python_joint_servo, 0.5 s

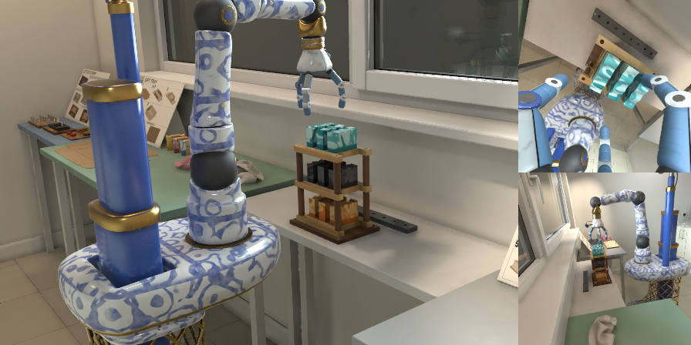R joints -56 1 -46 96 -1 82 101, 425 66 342, 2 -2 -100, -1 -100 2, 116, tips 0 -66 146, 57 33 147, -57 33 146. Torso joints 457. Base. Camera -615 -1195 627, 53 80 -27, 82 -57 -5
arm.servo_j([-0.983, 0.014, -0.800, 1.672, -0.010, 1.439, 1.765])
arm.gripper.move(0.116)
arm.move_thumb(0.000, -0.066, 0.146)
arm.move_index(0.057, 0.033, 0.147)
arm.move_middle(-0.057, 0.033, 0.146)
torso.move(0.457)
base.move(0.000, 0.000, 0.000)

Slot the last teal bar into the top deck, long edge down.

arm.servo_j([-0.975, -0.281, -0.864, 1.842, -0.214, 1.482, 1.729])
arm.gripper.move(0.115)
arm.move_index(0.056, 0.033, 0.147)
arm.move_middle(-0.057, 0.034, 0.147)
